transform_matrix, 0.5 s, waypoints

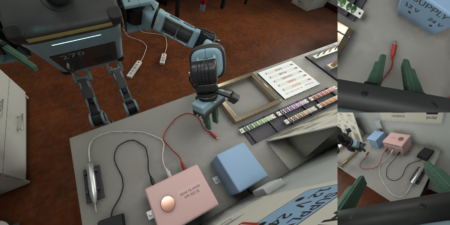R 432 -145 313, 67 58 -46, 64 -77 -3, 110. L 610 347 68, 39 13 -91, 31 -95 0, 30. Base. Camera 808 72 595, -48 24 -84, 41 91 2
right matrix: 0.368 0.643 0.672 0.432 0.276 -0.765 0.581 -0.145 0.888 -0.028 -0.459 0.313; gripper: 0.110
left matrix: 0.866 0.310 0.393 0.610 0.280 -0.951 0.132 0.347 0.415 -0.004 -0.910 0.068; gripper: 0.030
base: 0.000 0.000 0.000

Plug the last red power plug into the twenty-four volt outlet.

right matrix: 0.368 0.643 0.672 0.433 0.276 -0.765 0.581 -0.144 0.888 -0.029 -0.459 0.313
left matrix: 0.869 0.302 0.392 0.634 0.273 -0.953 0.129 0.357 0.412 -0.005 -0.911 0.019
